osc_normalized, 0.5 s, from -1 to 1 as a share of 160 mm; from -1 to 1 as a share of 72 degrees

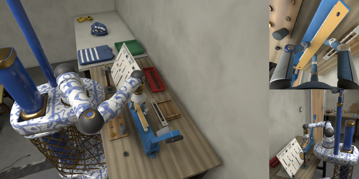R 412 -138 875, 1 -6 -100, 100 1 1, 48, tips 0 -20 147, 32 20 149, -32 20 148. Base. Camera 219 -726 1642, 20 70 -69, 95 -30 -2

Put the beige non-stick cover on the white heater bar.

[-0.001, 0.000, -0.039, -0.003, -0.005, 0.000, 0.52, 0.000, 0.000, 0.000, 0.000, 0.000, 0.000, 0.000, 0.000, 0.000, 0.000, 0.000, 0.000]
